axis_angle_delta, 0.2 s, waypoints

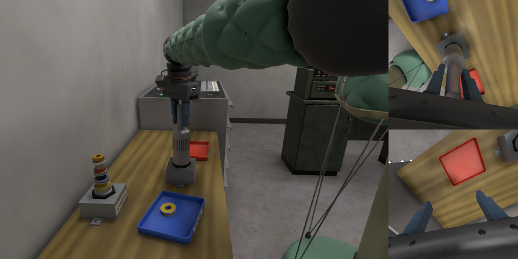R 730 104 229, 0 0 -100, 0 100 0, 84. L 665 342 199, -1 0 -100, 91 -42 -1, 32. Camera 402 959 414, 31 -89 -34, -94 -34 1

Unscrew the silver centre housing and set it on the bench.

right position: 0.0 0.0 0.0
left position: -0.1 0.0 0.0; rotation: 0.00 -0.03 -1.00 17.3
